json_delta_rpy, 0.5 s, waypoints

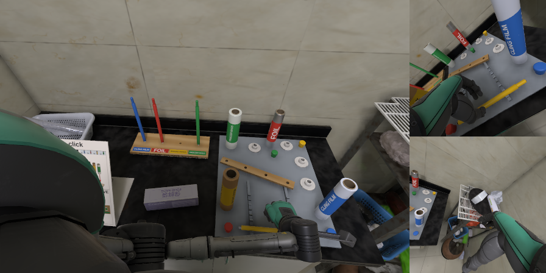R 452 -389 1299, 0 0 -100, 100 0 0, 96, tips 15 -12 123, 21 106 124, 4 106 125, -13 107 122, -28 104 102. L 395 -29 864, 0 0 -100, -89 -45 0, 24, tips 15 -28 125, 24 -67 126, 7 -66 125, -10 -40 66, -22 -39 60. Base. Head 31 45. Camera 70 42 1496, 60 37 -71, 52 -85 0

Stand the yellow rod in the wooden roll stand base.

{"right": {"position": {"x": 0.0, "y": 0.2, "z": -0.1}, "rotation": {"roll": -0.1, "pitch": 0.0, "yaw": 0.0}}, "left": {"position": {"x": -1.8, "y": 1.0, "z": -34.6}, "thumb": {"thumb_x": 0.6, "thumb_y": -0.8, "thumb_z": -0.6}, "middle": {"middle_x": 0.0, "middle_y": -0.2, "middle_z": 0.0}, "ring": {"ring_x": -0.1, "ring_y": 0.0, "ring_z": 0.1}, "little": {"little_x": 0.4, "little_y": 0.0, "little_z": -0.1}}, "base": {"forward": 0.0, "left": -0.1, "turn_left": 0.0}}
